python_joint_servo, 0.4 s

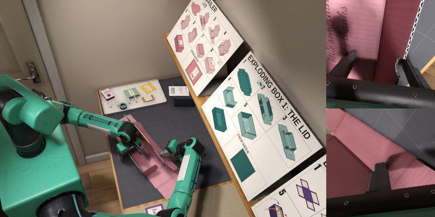R joints 50 6 -63 61 91 -82 5, 551 97 53, -45 54 -70, 40 -58 -71, 0. L joints 16 35 -45 117 35 -101 -31, 410 185 14, 1 1 -100, -99 -12 -1, 90. Torso joints 731. Base. Camera 141 -590 1335, 32 56 -76, 89 -46 4
right.servo_j([0.868, 0.105, -1.106, 1.063, 1.585, -1.439, 0.096])
right.gripper.move(0.000)
left.servo_j([0.272, 0.604, -0.785, 2.045, 0.617, -1.759, -0.542])
left.gripper.move(0.090)
torso.move(0.731)
base.move(0.000, 0.000, 0.000)

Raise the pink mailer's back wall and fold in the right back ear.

right.servo_j([0.842, 0.099, -0.987, 0.935, 1.712, -1.438, 0.464])
left.servo_j([0.275, 0.595, -0.788, 2.007, 0.648, -1.759, -0.565])
base.move(0.000, 0.000, 0.001)
